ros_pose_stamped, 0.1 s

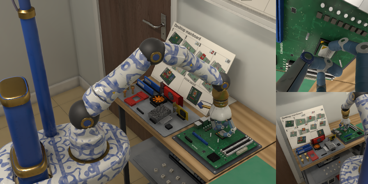R 602 -62 26, 3 -7 -100, 100 9 2, 35, tips 0 29 103, 20 11 136, -23 10 137. Base. Camera -156 -1246 1212, 27 77 -57, 94 -35 -4
pose: {position: {x: 0.6019, y: -0.0624, z: 0.0257}, orientation: {x: 0.675, y: 0.736, z: -0.015, w: 0.034}}
gripper: {position: 0.0347}
thumb: {thumb_x: 0.0000, thumb_y: 0.0285, thumb_z: 0.1027}
index: {index_x: 0.0203, index_y: 0.0107, index_z: 0.1359}
middle: {middle_x: -0.0225, middle_y: 0.0099, middle_z: 0.1369}
base: {forward: 0.0000, left: 0.0000, turn_left: 0.000}

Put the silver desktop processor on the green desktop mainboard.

pose: {position: {x: 0.6020, y: -0.0624, z: 0.0244}, orientation: {x: 0.675, y: 0.737, z: -0.015, w: 0.034}}
gripper: {position: 0.0201}
thumb: {thumb_x: 0.0000, thumb_y: 0.0286, thumb_z: 0.1028}
index: {index_x: 0.0162, index_y: 0.0094, index_z: 0.1339}
middle: {middle_x: -0.0186, middle_y: 0.0092, middle_z: 0.1355}
